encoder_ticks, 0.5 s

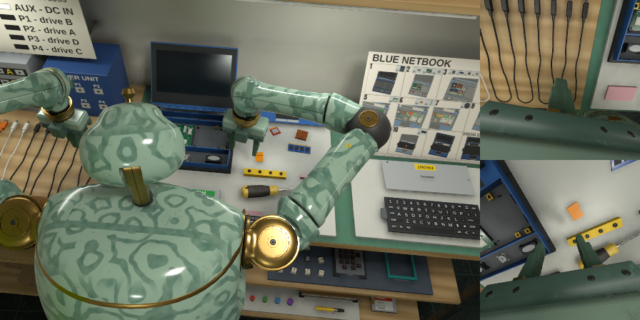R joints 128 42 -109 117 133 -95 112, 467 -167 924, 1 1 -100, -22 -98 -1, 54. L joints 134 67 -103 132 142 -111 90, 405 269 968, 6 -1 -100, -17 -99 0, 0. Torso joints 205. Base. Camera -261 -186 1842, 60 2 -80, 8 -100 3
3510,2522,808,3375,3561,968,3322,54,3578,2808,876,3548,3660,783,3077,0,205,0,0,2048

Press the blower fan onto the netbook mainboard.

3549,2789,755,3367,3560,864,3233,54,3578,2807,876,3548,3659,783,3078,0,205,0,0,2048
